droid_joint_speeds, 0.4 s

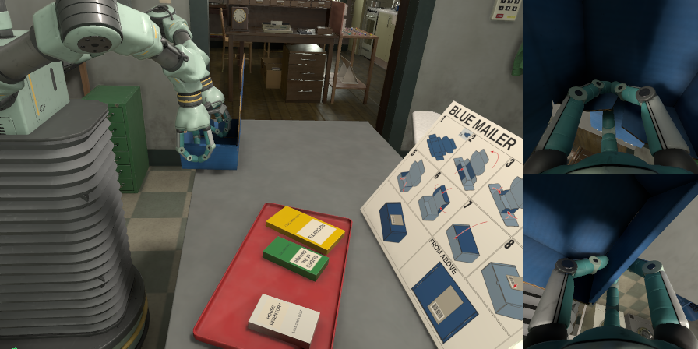R joints 121 21 -129 102 -88 69 -43, 505 -109 875, 8 0 -100, 3 -100 0, 6, tips 0 -12 143, 7 8 141, -6 7 139. L joints 108 27 -113 103 -120 77 -91, 568 106 863, 35 -3 -94, -80 -53 -28, 0, tips 0 6 145, 5 -2 145, -6 -9 146. Torso joints 247. Base. Camera 582 -1014 1308, 9 88 -47, 100 -8 4

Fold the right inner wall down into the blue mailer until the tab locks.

[0.02, 0.00, 0.01, 0.01, 0.01, 0.02, 0.00, 1.00, 0.000, 0.003, -0.001, -0.009, 0.000, -0.004, 0.007, -0.005, -0.004, 0.00, 0.00, 0.00, 0.01, 0.00, 0.00, 0.01, 0.83, 0.000, 0.000, 0.000, 0.000, 0.000, 0.000, 0.000, 0.000, 0.000, 0.000, 0.000, 0.000, 0.000]
